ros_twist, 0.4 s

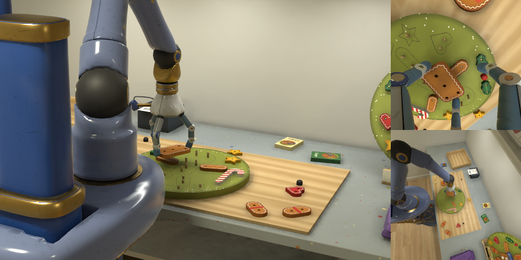R 468 68 77, 0 0 -100, 100 5 0, 100, tips 0 -61 146, 46 27 146, -51 30 147. Base. Camera -1008 -715 650, 86 41 -30, 43 -90 2

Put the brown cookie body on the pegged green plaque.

twist: {linear: {x: -0.056, y: -0.087, z: -0.017}, angular: {x: 0.01, y: -0.01, z: 1.00}}
gripper: {position: 0.085}
thumb: {thumb_x: 0.000, thumb_y: 0.000, thumb_z: 0.000}
index: {index_x: 0.000, index_y: 0.000, index_z: 0.000}
middle: {middle_x: 0.000, middle_y: 0.000, middle_z: 0.000}
cmd_vel: {linear: {x: 0.000, y: 0.000}, angular: {z: 0.000}}
